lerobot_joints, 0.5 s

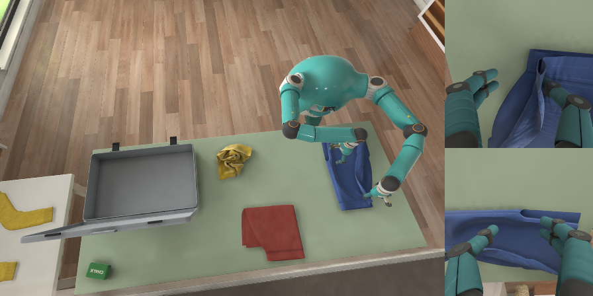R joints 126 41 -71 100 101 -95 -101, 452 19 121, 0 1 -100, -99 -15 0, 69, tips 0 -44 146, 12 43 147, -12 42 147. L joints 124 49 -97 63 -86 87 -42, 661 231 36, 3 26 -96, 15 -96 -25, 70, tips 0 44 146, 12 -42 147, -12 -42 147. Torso joints 341. Base. Camera 952 -603 1269, -42 -1 -91, -3 100 0
{"right_j1.pos": 125.6, "right_j2.pos": 40.8, "right_j3.pos": -70.7, "right_j4.pos": 99.9, "right_j5.pos": 100.9, "right_j6.pos": -95.1, "right_j7.pos": -100.7, "right_grip.pos": 55, "right_thumb_x.pos": 0.0, "right_thumb_y.pos": -43.8, "right_thumb_z.pos": 145.7, "right_index_x.pos": 11.5, "right_index_y.pos": 42.9, "right_index_z.pos": 146.8, "right_middle_x.pos": -11.5, "right_middle_y.pos": 42.5, "right_middle_z.pos": 146.6, "left_j1.pos": 124.1, "left_j2.pos": 49.4, "left_j3.pos": -96.9, "left_j4.pos": 63.1, "left_j5.pos": -85.6, "left_j6.pos": 86.7, "left_j7.pos": -42.0, "left_grip.pos": 55, "left_thumb_x.pos": 0.0, "left_thumb_y.pos": 44.3, "left_thumb_z.pos": 145.7, "left_index_x.pos": 11.5, "left_index_y.pos": -42.5, "left_index_z.pos": 146.5, "left_middle_x.pos": -11.5, "left_middle_y.pos": -42.4, "left_middle_z.pos": 146.8, "t1.pos": 340.6, "forward.pos": 0.0, "left.pos": 0.0, "turn_left.pos": 0.0}

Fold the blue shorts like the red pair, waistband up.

{"right_j1.pos": 125.7, "right_j2.pos": 40.8, "right_j3.pos": -70.8, "right_j4.pos": 99.9, "right_j5.pos": 100.9, "right_j6.pos": -95.1, "right_j7.pos": -100.7, "right_grip.pos": 55, "right_thumb_x.pos": 0.0, "right_thumb_y.pos": -43.8, "right_thumb_z.pos": 145.7, "right_index_x.pos": 11.5, "right_index_y.pos": 43.2, "right_index_z.pos": 146.8, "right_middle_x.pos": -11.5, "right_middle_y.pos": 42.9, "right_middle_z.pos": 146.6, "left_j1.pos": 123.6, "left_j2.pos": 57.2, "left_j3.pos": -96.4, "left_j4.pos": 72.8, "left_j5.pos": -85.5, "left_j6.pos": 85.1, "left_j7.pos": -40.0, "left_grip.pos": 55, "left_thumb_x.pos": 0.0, "left_thumb_y.pos": 44.1, "left_thumb_z.pos": 145.7, "left_index_x.pos": 11.5, "left_index_y.pos": -42.8, "left_index_z.pos": 146.5, "left_middle_x.pos": -11.5, "left_middle_y.pos": -42.8, "left_middle_z.pos": 146.8, "t1.pos": 340.6, "forward.pos": 0.0, "left.pos": 0.0, "turn_left.pos": 0.0}
